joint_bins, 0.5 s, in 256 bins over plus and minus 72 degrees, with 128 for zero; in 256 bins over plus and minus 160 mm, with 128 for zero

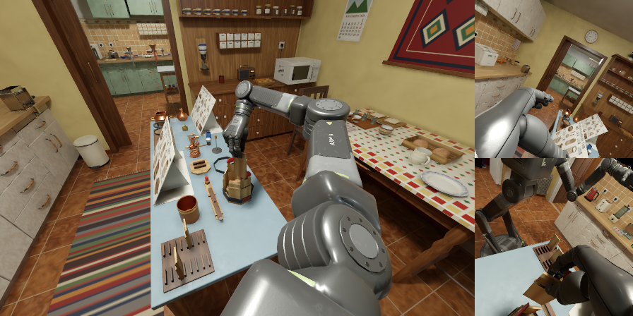R joints 114 76 -117 65 134 -106 -98, 344 -515 305, -14 5 -99, -5 100 6, 3, tips 15 39 125, 24 57 125, 6 57 126, -10 42 56, -22 42 51. L joints 50 12 -16 118 42 -71 74, 497 12 527, 22 -93 -28, -96 -14 -26, 96, tips 15 12 123, 21 -106 124, 4 -106 125, -13 -107 122, -28 -104 102. Torso joints 382. Base. Head -55 37. Camera 43 -74 688, 46 -65 -60, -81 -58 0

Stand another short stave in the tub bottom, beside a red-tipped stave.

132 140 133 121 123 134 147 0 128 128 128 128 128 128 128 128 128 128 128 128 128 128 128 128 128 128 128 128 128 128 255 128 128 128 128 128 128 128 128 128 128 128 128 128 128 128 128 128 128 128 128 128
